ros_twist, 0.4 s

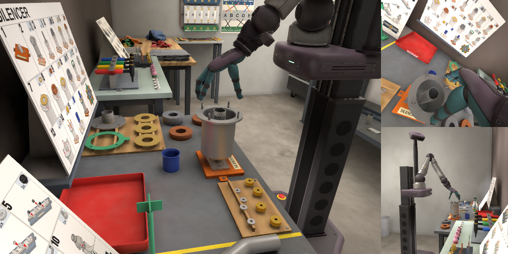R 405 168 223, 0 0 -100, 100 -3 0, 96, tips 15 -13 123, 21 104 125, 4 106 126, -13 107 121, -27 102 104. Base. Camera 601 894 469, -14 -90 -42, -99 14 2

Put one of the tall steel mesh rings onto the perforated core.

twist: {linear: {x: -0.039, y: -0.185, z: -0.087}, angular: {x: 0.00, y: 0.00, z: 0.00}}
gripper: {position: 0.096}
thumb: {thumb_x: 0.000, thumb_y: 0.000, thumb_z: 0.000}
index: {index_x: 0.000, index_y: 0.000, index_z: 0.000}
middle: {middle_x: 0.000, middle_y: 0.000, middle_z: 0.000}
ring: {ring_x: 0.000, ring_y: 0.000, ring_z: 0.000}
little: {little_x: 0.000, little_y: 0.000, little_z: 0.000}
cmd_vel: {linear: {x: 0.000, y: 0.000}, angular: {z: 0.000}}
